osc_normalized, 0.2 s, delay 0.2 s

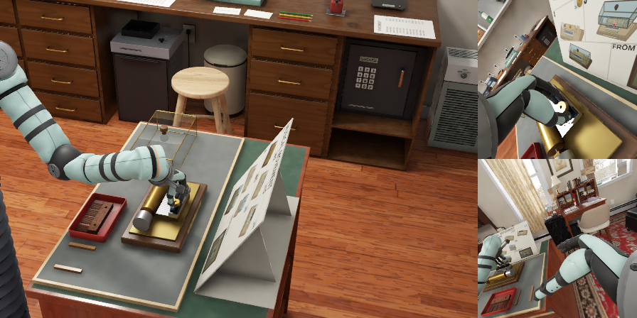R 412 -137 1079, -5 91 -41, 99 0 -10, 81, tips 13 -10 103, 18 89 104, 3 90 105. L 521 400 902, 1 -2 -100, 24 -97 2, 27, tips 13 -19 104, 18 -59 105, 4 -59 105. Base. Camera 1328 -486 1894, -46 67 -58, 81 59 4

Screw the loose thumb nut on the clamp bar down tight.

[-0.003, 0.003, 0.001, 0.000, 0.000, 0.000, -1.00, 0.000, 0.000, 0.000, 0.000, 0.000, 0.000, 0.000, 0.000, 0.000, -0.002, 0.002, 0.000, 0.006, 0.000, 0.006, 0.32, 0.000, 0.000, 0.000, 0.000, 0.000, 0.000, 0.000, 0.000, 0.000, 0.000, 0.000, 0.000]
